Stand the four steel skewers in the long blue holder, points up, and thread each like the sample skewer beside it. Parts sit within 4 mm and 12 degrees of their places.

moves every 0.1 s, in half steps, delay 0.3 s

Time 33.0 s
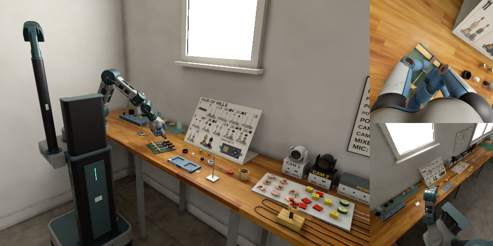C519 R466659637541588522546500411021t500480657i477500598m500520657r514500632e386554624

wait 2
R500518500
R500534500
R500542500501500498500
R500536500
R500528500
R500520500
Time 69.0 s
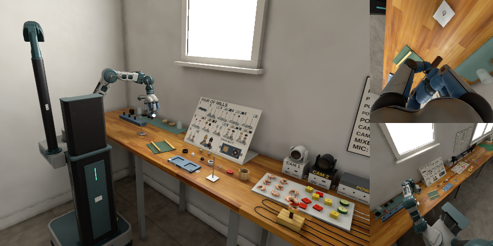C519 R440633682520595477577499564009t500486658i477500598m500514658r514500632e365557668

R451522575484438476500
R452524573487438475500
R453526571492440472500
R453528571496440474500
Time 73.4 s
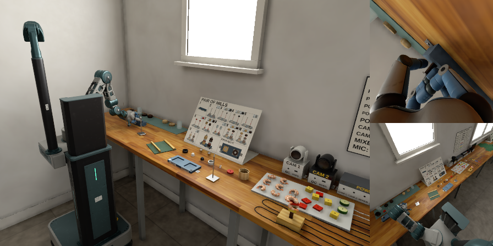C519 R405664741562547563429500570028t500475657i477500598m500521658r514500632e350564690

R500500500
hold
hold
hold
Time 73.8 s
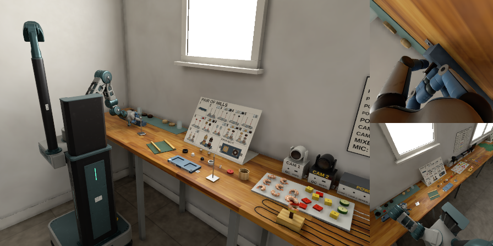C519 R405664741562547563429500570022t500480657i477500598m500520658r514500632e350564690

hold
hold
hold
hold
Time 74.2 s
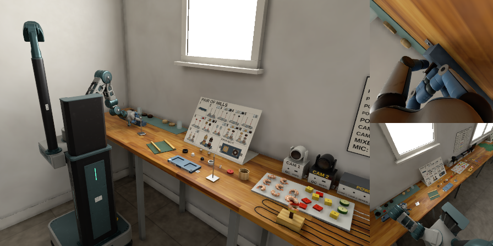C519 R405664741562547563429500570022t500480657i477500598m500520658r514500632e350564690

R488492486
R477484472497500501500
R475474465494502506500e471460445
R479468468491502510500e461452423
R480462471490500512500e449456417
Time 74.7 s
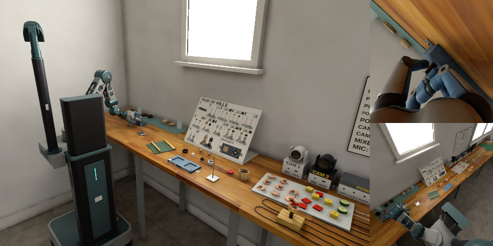C519 R403663738562548562429500570022t500480657i477500598m500520658r514500632e349562688

R480460469484498516500e436460417
R485450466479498521500e424462415
R488442465475498526500e420468422
R490442463473498527500e427480437
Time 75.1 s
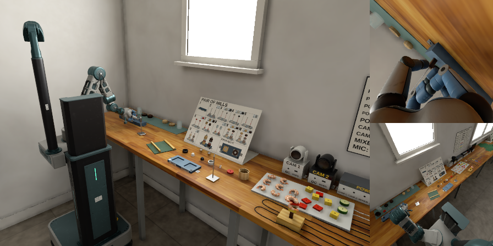C519 R399657732559556558430500571022t500480657i477500598m500520658r514500632e338553672

R490442463473500527500e444488453
R493442462473500527500e461494465
R493442462473500527500
R493442462473500527500
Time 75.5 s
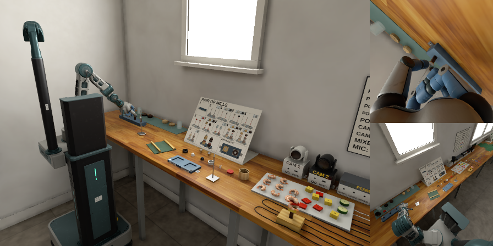C519 R396646725547574548429500570022t500480657i477500597m500520658r514500632e323548658

R493442462473502527500
R493442462473502527500
R493444462473500527500
R492446464473500527500
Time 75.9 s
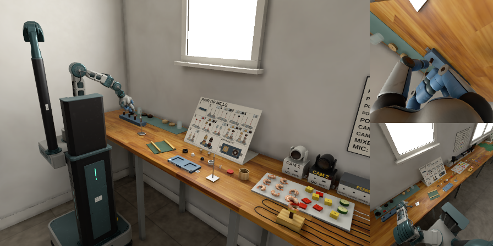C519 R393634716532589533429500570022t500480657i477500597m500520658r514500632e320548654

R494450467475500526500
R494454471478500523500
R497462476481500519500
R498470480484502516500
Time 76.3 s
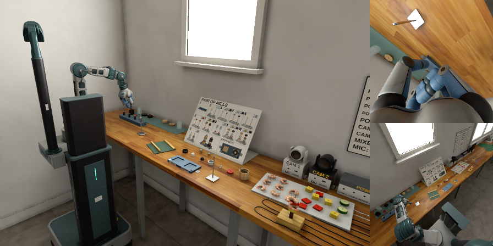C519 R391623708515598515429500570022t500480657i477500597m500520658r514500632e325548655

R498480485488502511500
R499486489491500508500
R499492496494500505500
hold
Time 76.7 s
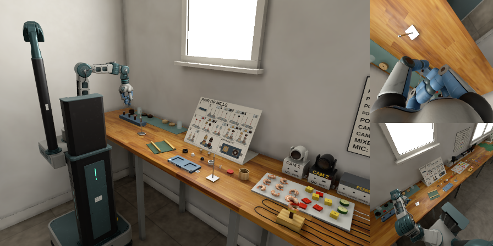C519 R389615703503600503429500570022t500480657i477500597m500520658r514500632e330548657

R500500500
hold
hold
Ri499500502r502500498
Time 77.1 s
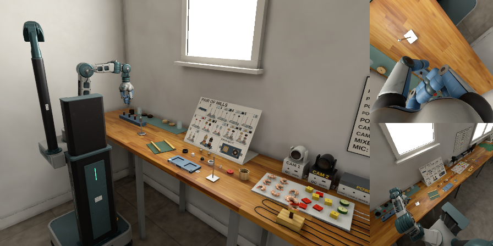C519 R389614702500600500429500571022t500480657i477500597m500520658r514500632e331549658

Rt500490504i507500524m500510504r487500514
Rt500466507i551500561m500534507r441500532
Rt500443504i606500561m500558504r394500522
Rt500441497i633500535m500562497r387500493
Rt500459493i604500495m500544493r420500481
Ri555500481m500523493r461500482
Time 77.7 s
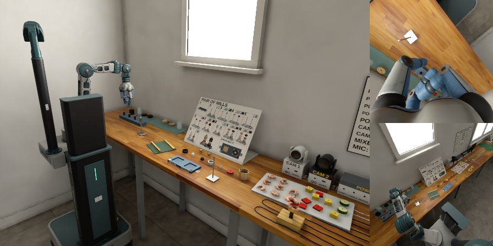C519 R389614702500600500429500571062t500458663i492500632m500539663r480500657e331549658

Rr485500490
Ri512500491r490500492
Rt500506500i510500491m500495500r492500493
R503500499500506500500t500512500m500488500r494500495
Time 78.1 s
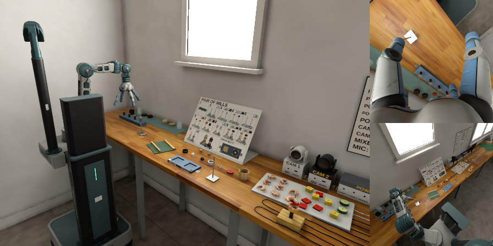C519 R389614702500600500429500571161t500407658i614500647m500592658r384500645e331549658

R503500499500514500500t500511500m500488500
R505500497500524500500t500510499m500490499
R508500496500530500500t500511499m500490499
R509500497500534500500t500511500m500489500
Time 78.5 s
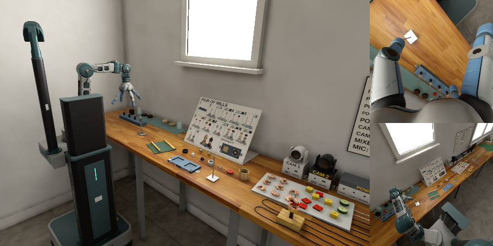C519 R389614701500600500433500574147t500417658i623500639m500583658r376500638e331549658

R509502497500534500500t500512500m500488500
R508502496500534500500t500513500m500488500
R508500496500536500500t500512500m500488500
R508500496500536500500t500512500m500488500
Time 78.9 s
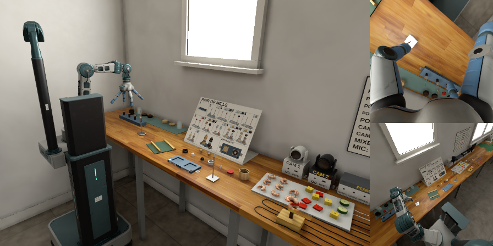C519 R391614701500600500449500586125t500429657i624500638m500573657r376500638e332549659

R509500497500536500500t500512500m500488500
R509502497500534500500t500512500m500488500
R508502496500532500500t500512500m500488500
R508500496500530500500t500512500m500488500
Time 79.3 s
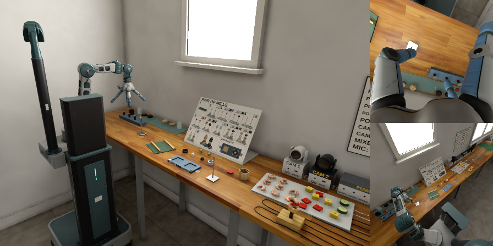C519 R393614700500600500473500596095t500444658i624500638m500558658r376500638e333549660

R505500497500526500500t500512500m500488500
R505500497500520500500t500512500m500488500
R503500499500516500500t500511500m500488500
R503500499500512500500t500505500m500489500
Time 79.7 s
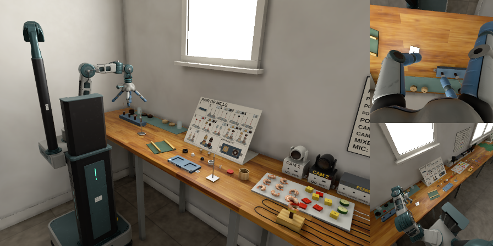C519 R394615699500600500498500600062t500461658i624500638m500543658r376500638e334549660

R503500499500508500500t500503500m500494500
Rm500498499
R500500500t500506498i499500501m500494497r502500502
Rt500501500i500500499m500498500r501500500
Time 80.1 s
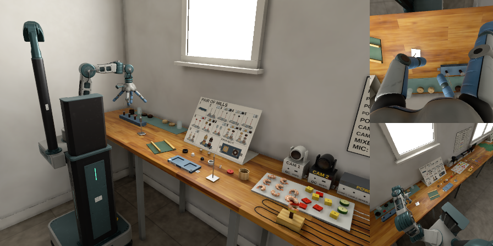C519 R395615699500600500507500600041t500471658i624500638m500531658r376500638e334549660

hold
Ri501500499
B499500500
B496500500
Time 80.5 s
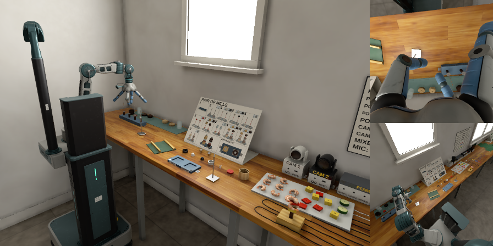C519 R395615699500600500507500600035t500473657i623500638m500527657r376500638e334549660

B491500500
B487500500
B482500499
B478500499
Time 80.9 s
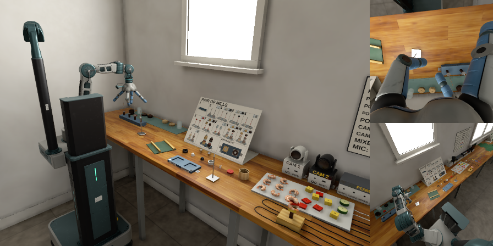C519 R396615698500600500507500600036t500473658i624500638m500528657r376500638e336549659

B473500499
B469500499
B465500498
B461500498
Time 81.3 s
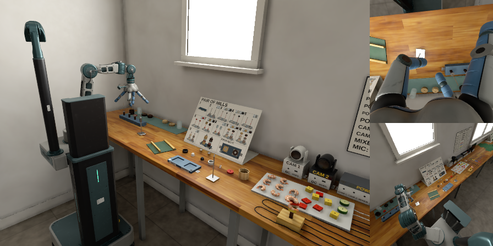C519 R402615692500600500507500600036t500473658i624500638m500528657r376500638e342549652

B457500498
B453500499
B450500499
B446500499
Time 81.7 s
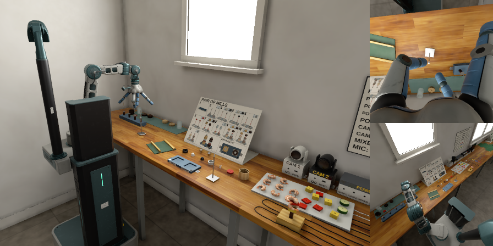C519 R413615681500600500507500600036t500473658i624500638m500528657r376500638e354549641

B443500499
B440500499
B438500499
B435500499
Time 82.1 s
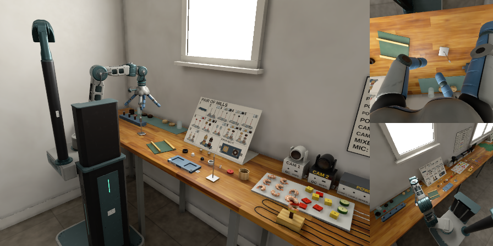C519 R429615665500600500508500600036t500473658i624500638m500528657r376500638e371549624

B433500499
B431500498
B429500498
B427500498
